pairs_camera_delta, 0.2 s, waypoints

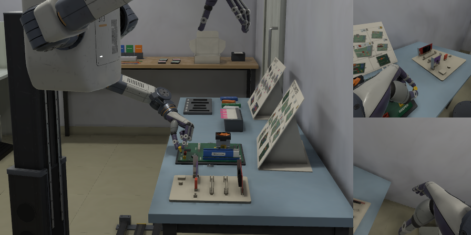R 122 -237 1436, 0 97 23, 96 6 -28, 96, tips 15 -12 123, 21 106 124, 4 106 125, -13 107 122, -28 104 102. L 16 103 2008, -6 95 -30, -93 6 38, 1, tips 14 -33 125, 16 -56 127, 7 -44 68, -10 -41 60, -22 -41 55. Base. Camera 1431, 0 -97 -23

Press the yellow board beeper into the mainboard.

R: position x=+0 y=+0 z=+0 | L: position x=+9 y=-8 z=+26 rotation rx=-6.7 ry=-6.3 rz=+4.9 grip=-1 thumb thumb_x=+1 thumb_y=-7 thumb_z=-2 index index_x=+1 index_y=+8 index_z=-2 middle middle_x=+0 middle_y=+0 middle_z=+0 ring ring_x=+0 ring_y=+0 ring_z=+0 little little_x=+0 little_y=+0 little_z=-1 | base forward=+0 left=+0 turn_left=+0.0
